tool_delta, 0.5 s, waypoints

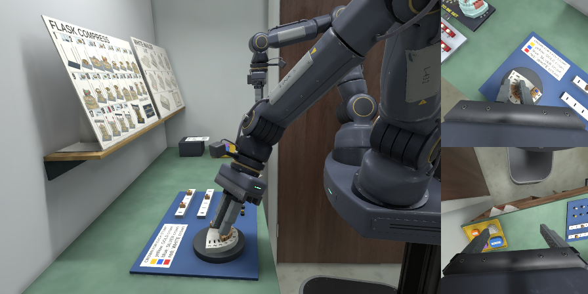R 150 109 1000, 0 100 0, -23 0 -97, 110. L -14 297 455, -43 87 -24, -49 0 87, 20. Camera 368, -1 27 96, 100 5 0

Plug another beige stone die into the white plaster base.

R500500500 L492570472518500469500
